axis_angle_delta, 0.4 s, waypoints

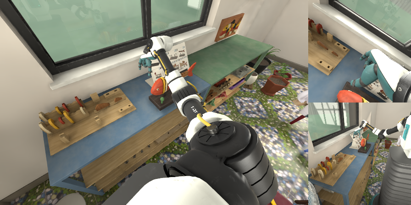R 576 -476 277, 0 22 -98, 100 0 0, 53, tips 15 0 125, 15 93 126, 6 44 74, -10 40 66, -21 39 60. Base. Head -43 49. Camera 43 -68 739, 48 -44 -76, -68 -73 -1

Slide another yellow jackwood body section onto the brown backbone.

position: 0.5 0.4 -0.1; rotation: -0.62 0.78 0.09 0.5; gripper: 5.3; thumb: 0.0 0.0 0.0; index: 0.0 0.0 0.0; middle: 0.0 0.0 0.0; ring: 0.0 0.0 -0.1; little: 0.0 0.0 0.0
base: 5.1 9.2 11.8
